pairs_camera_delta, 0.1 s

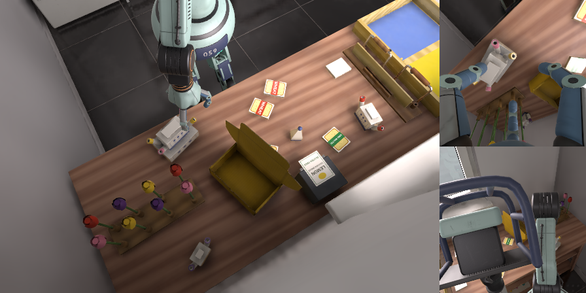R -97 -113 912, 2 37 93, 80 56 -23, 98, tips 0 -57 147, 50 29 146, -49 29 147. Base. Camera 1007, -3 -36 -93

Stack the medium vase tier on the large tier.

position x=+45 y=-29 z=-14 rotation rx=-0.3 ry=-1.5 rz=-4.3 grip=-1 thumb thumb_x=+0 thumb_y=+0 thumb_z=+0 index index_x=+0 index_y=+0 index_z=+0 middle middle_x=+0 middle_y=+0 middle_z=+0
